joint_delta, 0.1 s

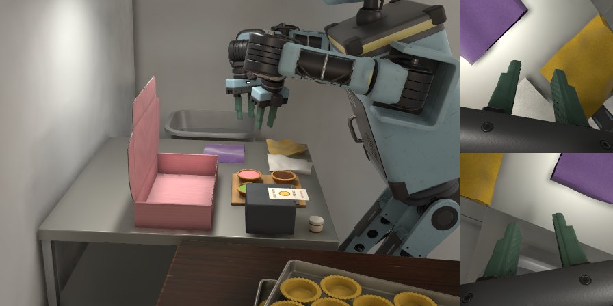R joints 112 53 -90 118 97 -84 -59, 416 -200 104, -10 16 -98, 83 56 1, 36. L joints 124 0 -101 107 88 -70 51, 359 -107 103, 11 -16 -98, -83 -55 -1, 34. Torso joints 434. Base. Camera 460 1450 580, 0 -94 -35, -100 -1 3

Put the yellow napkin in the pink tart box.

R496535500561486515613500 L493508506513507503415501 B500500500
